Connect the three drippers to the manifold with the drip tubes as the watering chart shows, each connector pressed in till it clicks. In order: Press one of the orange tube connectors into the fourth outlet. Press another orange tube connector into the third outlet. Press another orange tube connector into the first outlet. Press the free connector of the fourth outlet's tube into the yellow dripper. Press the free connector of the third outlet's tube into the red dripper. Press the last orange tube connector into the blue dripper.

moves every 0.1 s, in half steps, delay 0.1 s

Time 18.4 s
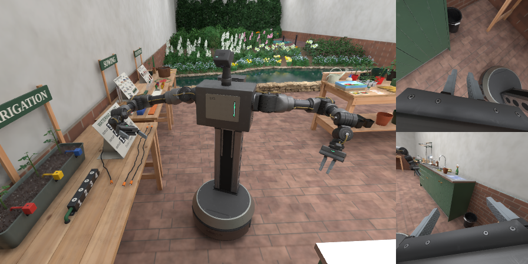C529 R414640482576509435444457429110e385631596 L661684460458582461432500574024e691627545

L499500499 B497500542
R499500501 B498500537
B498500532
B498500527
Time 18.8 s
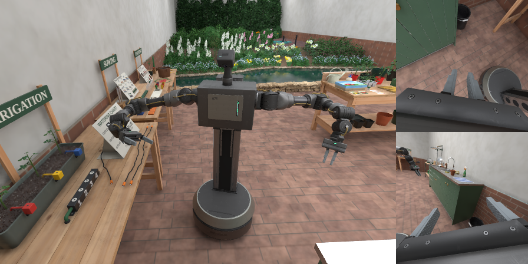C529 R426640468583509445454457422110e384631576 L674684476463582456424500565024e694627565

B499500522
B499500516
R497500500 L497500497 B499500511
B500500506
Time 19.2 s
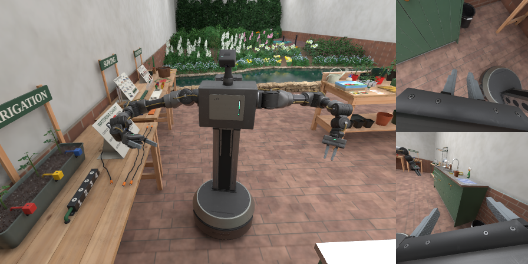C529 R433640462586509450458457420110e384631566 L680684485466582454420500560024e694627576

hold
hold
hold
hold
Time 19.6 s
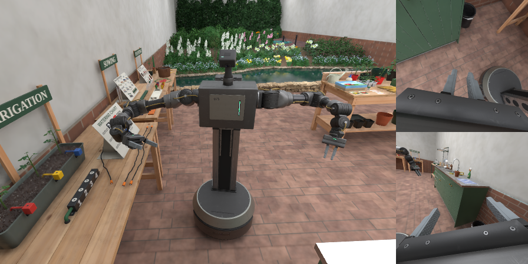C529 R434640461587509451459457419110e384631564 L680684485466582454420500559024e695627578

hold
R499502499503500500500
R494504497508502497500
R488510495517506494500
R484514494525508490500
R478520491532510489500
